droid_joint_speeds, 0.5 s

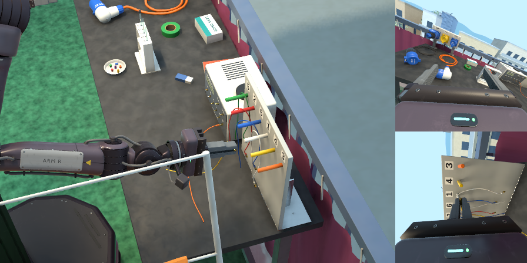R joints -37 18 27 103 0 5 111, 428 -530 1075, 93 -32 -16, -20 -10 -97, 5. L joints -43 40 -1 88 15 42 -124, 377 396 996, 96 -26 -7, -23 -93 29, 110. Torso joints 945. Base. Camera -139 -1261 2186, 36 55 -75, 83 -56 -2

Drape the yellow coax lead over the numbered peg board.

[0.06, -0.09, 0.18, -0.07, 0.02, 0.15, 0.26, 1.00, 0.00, 0.00, 0.00, 0.00, 0.00, 0.00, 0.00, 0.00, 0.000, 0.000, 0.000, 0.000]
